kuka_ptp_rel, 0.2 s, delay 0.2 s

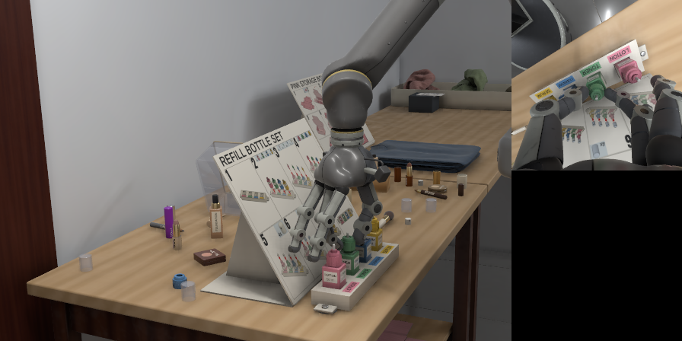R joints -70 36 -23 108 8 48 -36, 384 412 98, 0 0 -100, 51 86 0, 26, tips 0 -26 176, 30 100 174, 0 24 178, -30 99 174. Torso joints 749. Base. Camera -64 1630 543, 45 -86 -24, -89 -46 -3

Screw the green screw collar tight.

PTP_REL {A1 0.28, A2 -0.35, A3 0.33, A4 0.09, A5 -0.52, A6 0.10, A7 -1.11}
GRIP(38.6)
SET_index({index_x 0.0, index_y 8.8, index_z -5.9})
SET_ring({ring_x 0.0, ring_y 8.1, ring_z -5.9})
